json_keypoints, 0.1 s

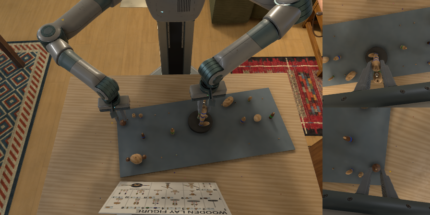R 628 -259 66, 0 0 -100, 10 -99 0, 26. L 639 122 177, 1 0 -100, 17 -99 0, 26. Base. Camera 1128 7 1089, -48 -6 -88, -3 100 -6
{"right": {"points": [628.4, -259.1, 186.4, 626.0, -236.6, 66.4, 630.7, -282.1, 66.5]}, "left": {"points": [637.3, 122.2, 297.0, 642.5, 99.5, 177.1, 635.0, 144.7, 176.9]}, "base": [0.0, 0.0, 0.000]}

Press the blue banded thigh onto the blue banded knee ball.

{"right": {"points": [629.6, -258.6, 186.0, 627.1, -236.4, 65.9, 631.8, -281.8, 66.1]}, "left": {"points": [638.2, 123.0, 294.6, 640.5, 112.8, 174.6, 637.2, 132.6, 174.6]}, "base": [0.0, 0.0, -0.001]}
